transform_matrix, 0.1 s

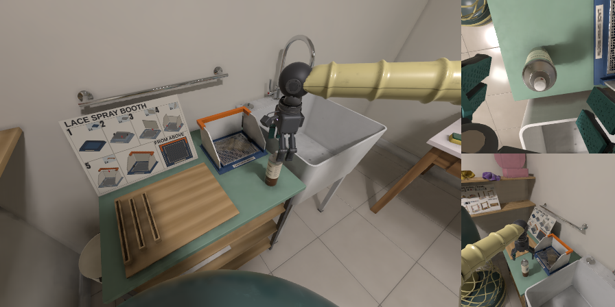R 611 -128 195, 1 0 -100, 99 14 1, 106. Base. Camera 133 5 600, 73 5 -68, 7 -100 0
matrix: -0.145 0.989 0.012 0.611 0.989 0.145 0.003 -0.128 0.001 0.012 -1.000 0.195; gripper: 0.106
base: 0.000 0.000 0.000

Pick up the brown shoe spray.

matrix: -0.143 0.990 0.007 0.611 0.990 0.143 0.002 -0.128 0.001 0.007 -1.000 0.188
